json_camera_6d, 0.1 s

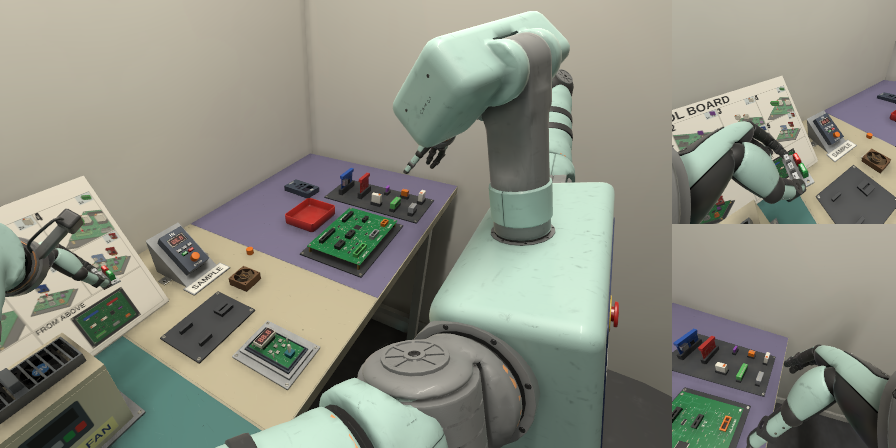R 197 -137 867, -38 63 68, 71 -28 65, 81, tips 13 -10 103, 18 89 104, 3 90 105. L -350 74 534, 37 47 80, 77 33 -54, 21, tips 12 -16 104, 12 -61 105, 5 -38 52. Base. Camera 564, -2 -84 -54
{"right": {"position": [0.197, -0.137, 0.867], "rotation": [-0.601, -0.725, 0.337, 0.705, -0.283, 0.650], "gripper": 0.081, "thumb": [0.013, -0.010, 0.103], "index": [0.018, 0.089, 0.104], "middle": [0.003, 0.090, 0.105]}, "left": {"position": [-0.350, 0.074, 0.534], "rotation": [0.520, -0.821, 0.237, 0.770, 0.332, -0.544], "gripper": 0.021, "thumb": [0.012, -0.016, 0.104], "index": [0.012, -0.061, 0.105], "middle": [0.005, -0.038, 0.052]}, "base": [0.000, 0.000, 0.000]}

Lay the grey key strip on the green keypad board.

{"right": {"position": [0.199, -0.137, 0.867], "rotation": [-0.601, -0.726, 0.335, 0.705, -0.283, 0.651], "gripper": 0.081, "thumb": [0.013, -0.010, 0.103], "index": [0.018, 0.089, 0.104], "middle": [0.003, 0.090, 0.105]}, "left": {"position": [-0.349, 0.074, 0.534], "rotation": [0.520, -0.820, 0.238, 0.770, 0.330, -0.545], "gripper": 0.005, "thumb": [0.014, -0.033, 0.101], "index": [0.014, -0.045, 0.101], "middle": [0.005, -0.037, 0.053]}, "base": [-0.004, 0.002, 0.026]}
